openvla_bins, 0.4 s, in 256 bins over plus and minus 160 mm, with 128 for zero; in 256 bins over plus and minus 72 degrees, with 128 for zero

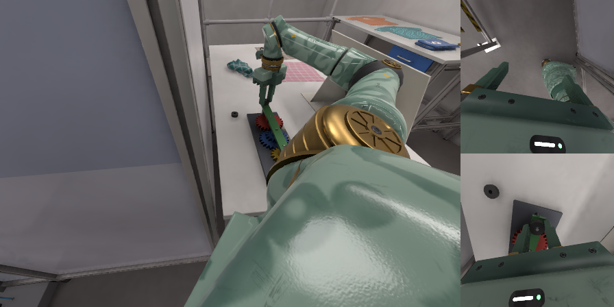R 136 -205 647, 1 67 75, 83 -43 37, 29. L -452 397 23, 0 66 75, 47 -66 59, 110. Base. Head -62 48. Camera 1281, 0 -67 -74

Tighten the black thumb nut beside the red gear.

128 127 128 128 132 132 35 128 128 128 128 128 128 255 128 128 128 128 128
